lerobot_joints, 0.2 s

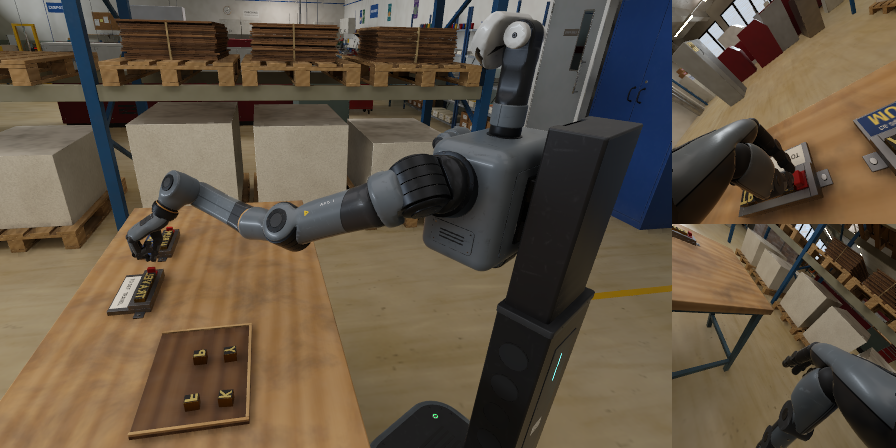R joints 2 -1 -1 144 -2 -109 0, 431 -260 974, 0 0 -100, 100 0 0, 96, tips 17 -13 122, 29 106 123, 6 107 125, -18 107 121. L joints 48 37 -11 42 4 -78 71, 684 561 896, 1 -1 -100, -26 -96 1, 0, tips 16 -38 123, 24 -49 124, 6 -44 69, -13 -40 60. Torso joints 649. Base. Camera -329 781 1445, 68 -59 -43, -65 -76 2
{"right_j1.pos": 1.8, "right_j2.pos": -1.0, "right_j3.pos": -1.2, "right_j4.pos": 143.9, "right_j5.pos": -1.9, "right_j6.pos": -108.6, "right_j7.pos": 0.2, "right_grip.pos": 100, "right_thumb_x.pos": 16.8, "right_thumb_y.pos": -12.7, "right_thumb_z.pos": 121.9, "right_index_x.pos": 29.1, "right_index_y.pos": 106.0, "right_index_z.pos": 123.5, "right_middle_x.pos": 5.6, "right_middle_y.pos": 107.0, "right_middle_z.pos": 124.6, "right_ring_x.pos": -18.0, "right_ring_y.pos": 106.8, "right_ring_z.pos": 121.1, "left_j1.pos": 47.9, "left_j2.pos": 36.7, "left_j3.pos": -11.3, "left_j4.pos": 42.0, "left_j5.pos": 4.4, "left_j6.pos": -77.7, "left_j7.pos": 71.1, "left_grip.pos": 0, "left_thumb_x.pos": 15.5, "left_thumb_y.pos": -38.0, "left_thumb_z.pos": 122.7, "left_index_x.pos": 23.7, "left_index_y.pos": -49.4, "left_index_z.pos": 124.0, "left_middle_x.pos": 5.6, "left_middle_y.pos": -43.8, "left_middle_z.pos": 68.7, "left_ring_x.pos": -13.2, "left_ring_y.pos": -40.0, "left_ring_z.pos": 60.4, "t1.pos": 649.3, "forward.pos": 0.0, "left.pos": 0.0, "turn_left.pos": 0.0}

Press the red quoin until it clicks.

{"right_j1.pos": 1.7, "right_j2.pos": -1.0, "right_j3.pos": -1.4, "right_j4.pos": 143.7, "right_j5.pos": -2.0, "right_j6.pos": -108.3, "right_j7.pos": 0.3, "right_grip.pos": 100, "right_thumb_x.pos": 16.8, "right_thumb_y.pos": -12.7, "right_thumb_z.pos": 121.9, "right_index_x.pos": 29.1, "right_index_y.pos": 105.9, "right_index_z.pos": 123.5, "right_middle_x.pos": 5.6, "right_middle_y.pos": 107.0, "right_middle_z.pos": 124.6, "right_ring_x.pos": -18.0, "right_ring_y.pos": 106.8, "right_ring_z.pos": 121.1, "left_j1.pos": 48.2, "left_j2.pos": 38.1, "left_j3.pos": -9.7, "left_j4.pos": 46.4, "left_j5.pos": 4.5, "left_j6.pos": -82.3, "left_j7.pos": 69.1, "left_grip.pos": 27, "left_thumb_x.pos": 16.5, "left_thumb_y.pos": -16.0, "left_thumb_z.pos": 123.7, "left_index_x.pos": 25.7, "left_index_y.pos": -76.4, "left_index_z.pos": 125.0, "left_middle_x.pos": 5.6, "left_middle_y.pos": -43.9, "left_middle_z.pos": 74.0, "left_ring_x.pos": -13.3, "left_ring_y.pos": -40.1, "left_ring_z.pos": 65.9, "t1.pos": 649.7, "forward.pos": 0.0, "left.pos": 0.0, "turn_left.pos": 0.0}
